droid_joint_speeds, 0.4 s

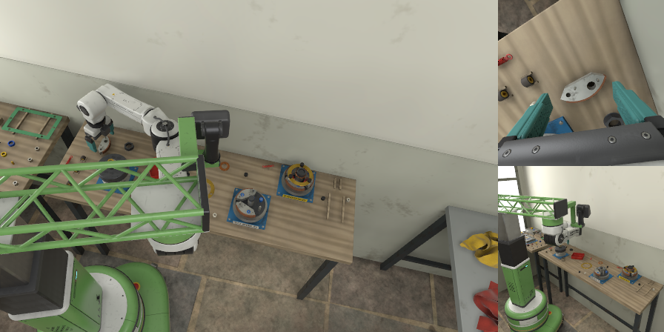R joints -86 78 -91 50 -98 76 -6, 42 578 51, -7 5 -100, 60 80 0, 93. Torso joints 421. Base. Camera 374 -378 1313, 16 52 -84, 98 -15 10

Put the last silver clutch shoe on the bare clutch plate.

[-0.17, 0.02, -0.04, -0.31, 0.06, 0.15, -0.74, 0.01, 0.000, 0.000, 0.000, 0.000]
